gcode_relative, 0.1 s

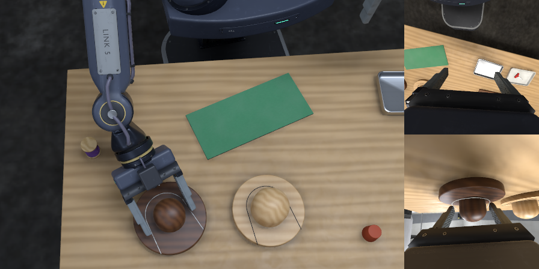R 647 -337 888, 77 23 -59, -29 96 0, 83. L 424 134 1076, 0 0 -100, 0 100 0, 110. Camera 835 -328 1716, -37 10 -92, 23 97 1

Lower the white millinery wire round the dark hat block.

T1 G91 G1 X-0.3 Y-0.1 Z-0.5 A0.0 B0.0 C0.0 S81.5
